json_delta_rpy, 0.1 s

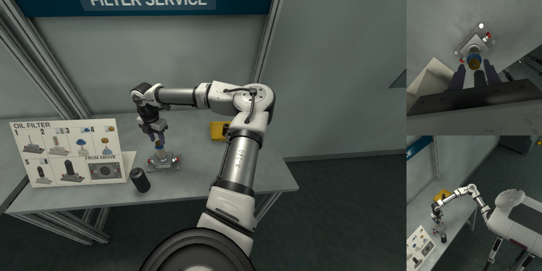R 731 153 174, 0 0 -100, -51 -86 0, 42. Base. Head -5 44. Camera 252 -7 659, 71 -6 -70, -9 -100 0

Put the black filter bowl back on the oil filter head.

{"arm": {"position": {"x": -5.9, "y": 4.0, "z": 5.2}, "rotation": {"roll": -0.2, "pitch": 0.0, "yaw": 7.9}, "grip": 0.42}}
